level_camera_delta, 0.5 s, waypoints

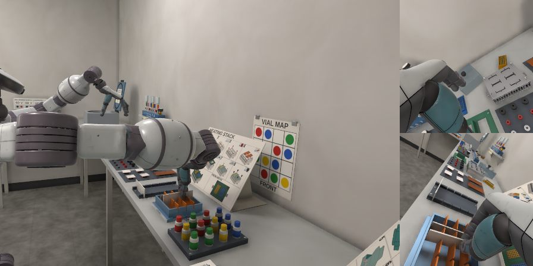R -44 384 957, -7 99 10, -29 -12 95, 0, tips 21 50 153, 25 67 154, 9 55 79. L -505 170 1592, 0 100 0, -84 0 -55, 119, tips 22 14 152, 30 -130 154, 6 -130 154. Base. Camera 458, 1 16 99, 100 -5 0

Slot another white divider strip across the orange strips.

R501517501500501501500t503511497i502490496m500501499 L500500500 B500500500
